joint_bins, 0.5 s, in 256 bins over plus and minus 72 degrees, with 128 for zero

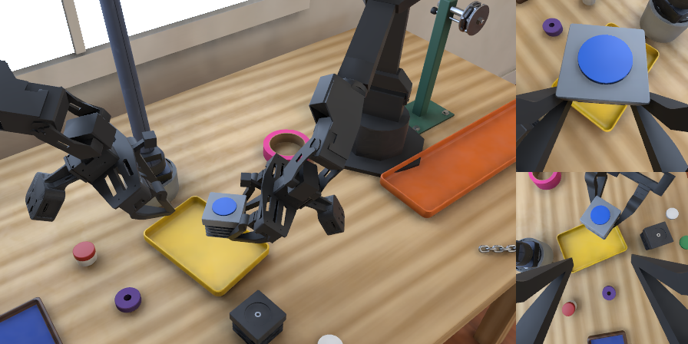R joints 64 4 96 18 55 143, 216 -32 194, -4 49 -87, 100 6 -1, 65. L joints 50 10 113 46 54 80, 221 87 86, -34 -51 -79, -84 55 1, 55. Camera 735 -124 699, -67 32 -67, 42 91 1

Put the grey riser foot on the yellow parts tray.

127 115 142 129 127 126 252 133 142 110 121 147 110 176
